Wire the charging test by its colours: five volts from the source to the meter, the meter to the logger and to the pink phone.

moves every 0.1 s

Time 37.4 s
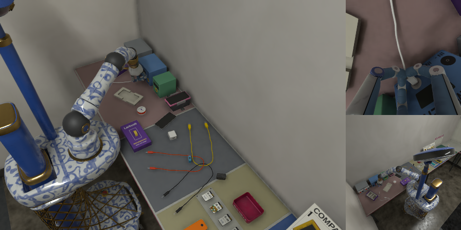C547 R445782602508597523560477577000t500501631i508507631m491501631e434684515

R508499503503506493500
R510498505505507492500
R513498506505506492500
R514499506503504494500
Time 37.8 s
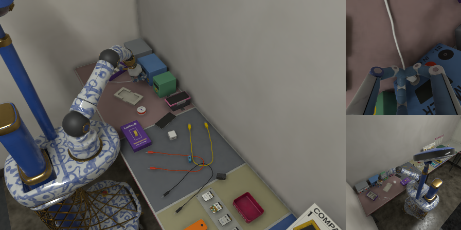C547 R447782603521594527563466570000t500500631i508506630m491500631e428681516

R514499506i478486478
R515499506
hold
hold
hold
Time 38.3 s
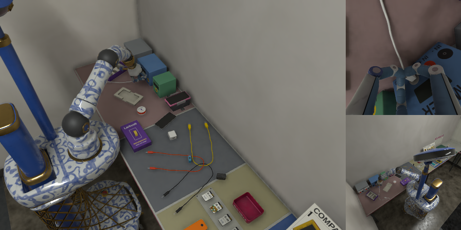C547 R447782603522594527563465569000t500498630i508505630m491499631e427681517

R507499502t500517487i480489481m520492480
R502499500t500504495i491495491m509498491
R501499499t500487502i504502500m495506500
Rt500482503i509505502m490509502
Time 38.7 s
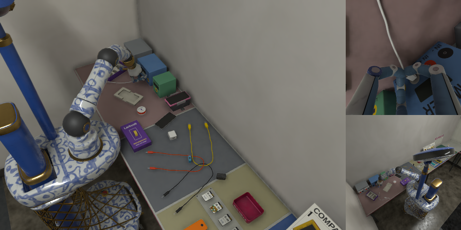C547 R448782603523593528563464569002t500496630i511504631m489499630e427680517

Rt500480504i509507502
R499499500t500483502i508507502m495508502
R493487496t500495500i503503501
R485473492t500501499
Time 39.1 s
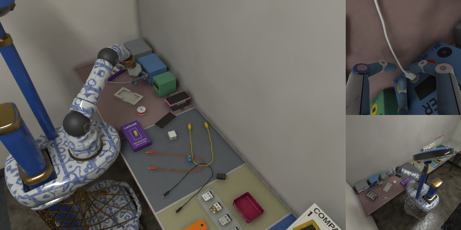C547 R447781603523593527563465569028t500476633i519511633m482508633e426678516

R476462488499497501500i499499500
R469460485498493501500
R461466482498487502500t500501500e496466478
R453475481498480502500e500472478
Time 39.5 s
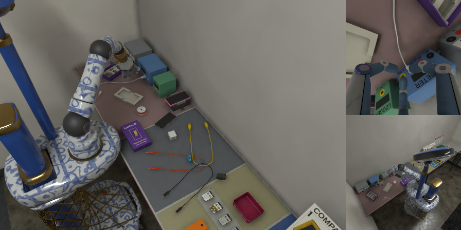C547 R433764596518594529556466576027t500478633i519511633m482510633e422663508

R450484481498475501500
R449492481498473500500
R448498482495472499500
R449503483492472497500
